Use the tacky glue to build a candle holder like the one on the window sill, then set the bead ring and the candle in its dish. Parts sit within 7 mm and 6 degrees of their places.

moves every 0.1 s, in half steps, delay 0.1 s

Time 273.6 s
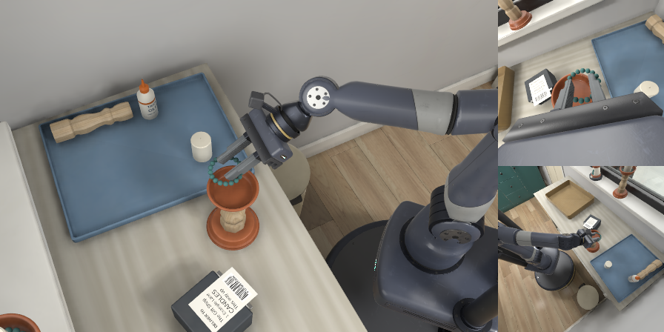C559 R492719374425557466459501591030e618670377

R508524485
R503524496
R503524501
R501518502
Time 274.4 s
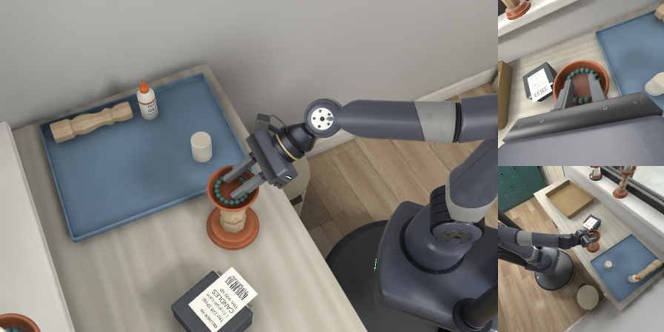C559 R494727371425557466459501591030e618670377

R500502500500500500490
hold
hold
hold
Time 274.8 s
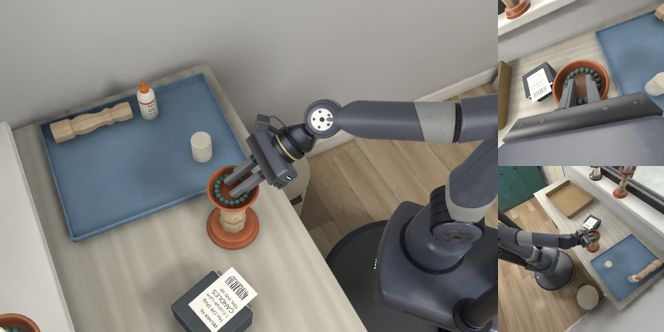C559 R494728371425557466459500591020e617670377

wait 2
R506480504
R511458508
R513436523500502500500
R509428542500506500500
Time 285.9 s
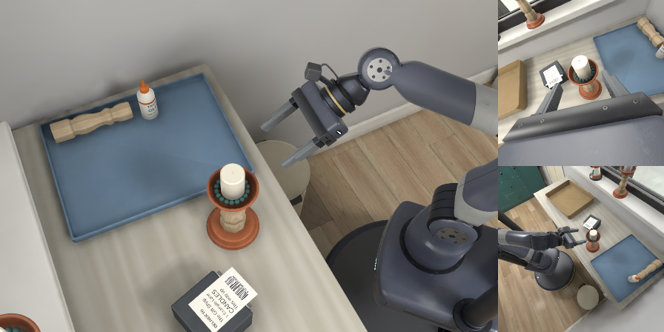C559 R515702381425558466459500591078e637672369

R504496503
R501498502
hold
hold
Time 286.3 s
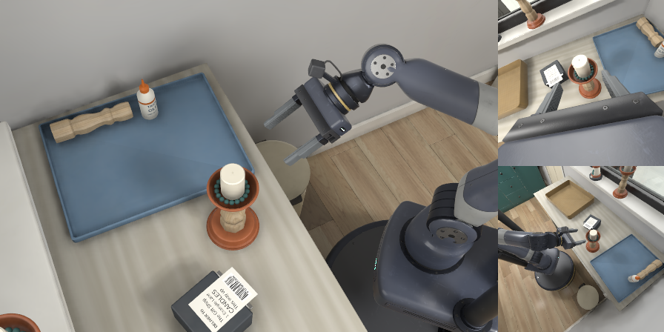C559 R516702381425558466459500591078e638672369

hold
hold
hold
hold
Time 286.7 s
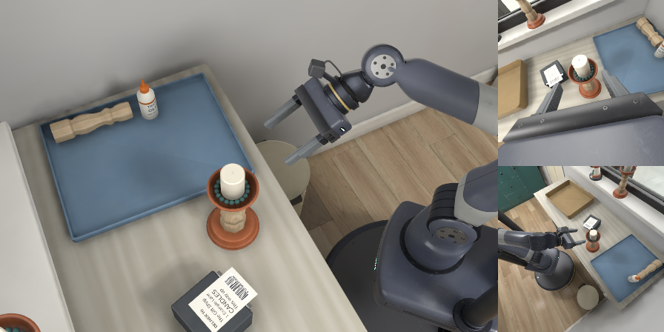C559 R516702381425558466459500591078e638672369

hold
hold
hold
hold
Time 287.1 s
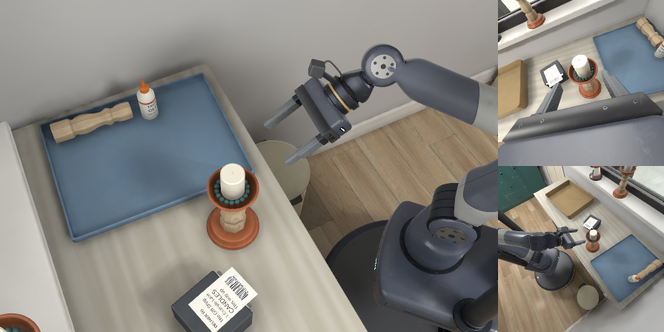C559 R516702381425558466459500591078e638672369

done
